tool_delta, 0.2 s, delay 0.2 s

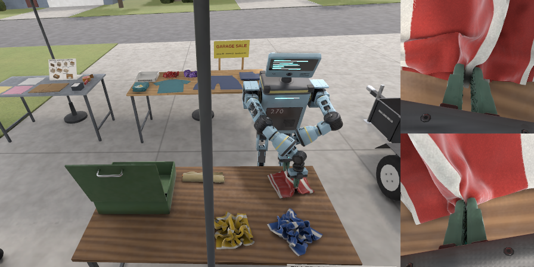R 572 1200 1131, 1 99 -16, 100 0 6, 3. L 558 1212 1299, 1 98 -22, -100 1 -3, 11. Base. Camera 1265, -3 56 83, 100 5 0

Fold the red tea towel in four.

R501501504500500500501 L498499506500500500496
